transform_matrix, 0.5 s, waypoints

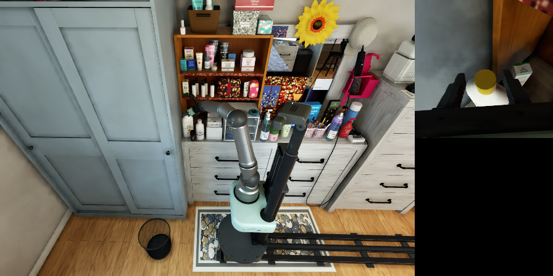R 460 -485 1120, 62 -49 -61, -62 -79 1, 55. Base. Camera 264 768 1961, 3 -76 -65, -100 -3 0
matrix: 0.485 -0.616 0.621 0.460 -0.373 -0.788 -0.490 -0.485 0.791 0.006 -0.612 1.120; gripper: 0.055
base: 0.000 0.000 0.000

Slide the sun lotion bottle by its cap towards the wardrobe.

matrix: 0.539 -0.532 0.653 0.431 -0.281 -0.844 -0.456 -0.479 0.794 0.063 -0.605 1.119; gripper: 0.058
